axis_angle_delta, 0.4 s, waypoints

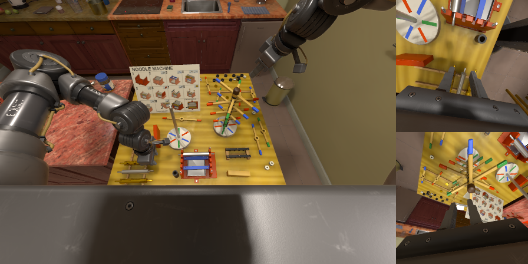R 569 -222 430, 35 18 -92, -70 71 -12, 26. L 317 201 161, 0 -1 -100, -100 -3 0, 36. Base. Head 0 60. Camera 117 -1 753, 50 0 -87, 0 -100 0

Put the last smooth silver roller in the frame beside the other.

right position: 0.0 0.0 0.0
left position: -2.7 11.4 -1.5; rotation: 0.83 0.55 -0.02 0.2
base: 0.0 0.0 0.0
head: 0.1 0.0
